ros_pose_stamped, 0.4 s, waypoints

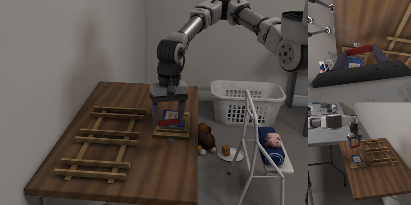R 583 156 83, -1 0 -100, 73 68 0, 71. Base. Camera 134 1143 604, 41 -82 -39, -89 -46 1
pose: {position: {x: 0.5827, y: 0.1558, z: 0.0825}, orientation: {x: -0.401, y: -0.916, z: -0.001, w: 0.003}}
gripper: {position: 0.0715}
base: {forward: 0.0000, left: 0.0000, turn_left: 0.000}

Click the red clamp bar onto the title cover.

pose: {position: {x: 0.5973, y: 0.0949, z: 0.0858}, orientation: {x: -0.531, y: -0.848, z: 0.000, w: 0.000}}
gripper: {position: 0.0563}
base: {forward: 0.0001, left: 0.0000, turn_left: 0.000}
